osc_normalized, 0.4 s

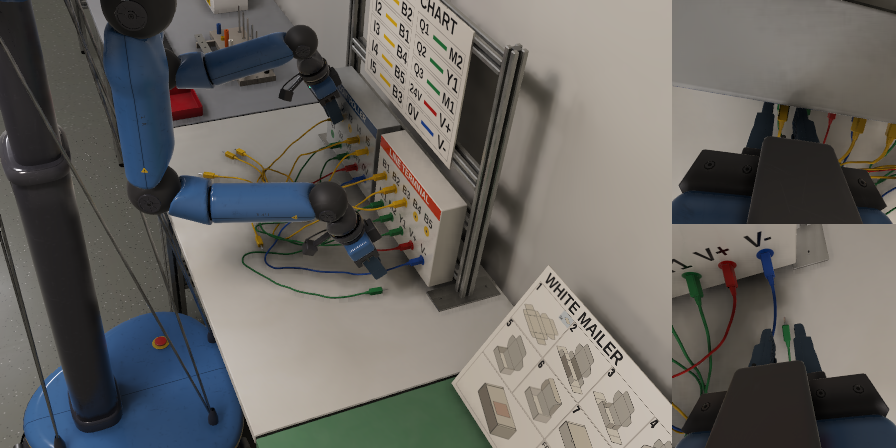R 475 -342 82, 50 -3 -86, -7 -100 0, 26. L 563 108 159, 40 0 -92, 0 -100 0, 26. Base. Camera -97 -1372 1182, 32 69 -65, 92 -38 5

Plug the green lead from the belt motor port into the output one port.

[0.018, 0.012, -0.038, 0.006, 0.009, -0.055, 0.45, -0.289, 0.226, 0.145, -0.011, -0.052, -0.265, 0.45, 0.000, 0.000, 0.000]
